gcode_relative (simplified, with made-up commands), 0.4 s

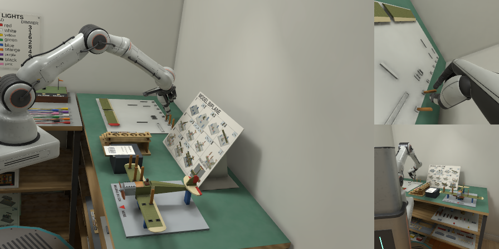R 869 -44 68, 41 -14 -90, 50 86 10, 4, tips 22 47 177, 22 85 178, 9 62 105, -14 57 94, -31 55 85. Base. Camera -599 -1291 793, 74 56 -38, 64 -75 16

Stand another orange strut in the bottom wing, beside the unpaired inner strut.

G91 G1 X-0.2 Y0.0 Z-3.5 A0.0 B0.0 C0.0 S1.8
M100 (thumb) -0.1 3.5 0.0
M100 (index) -0.5 -1.3 0.4
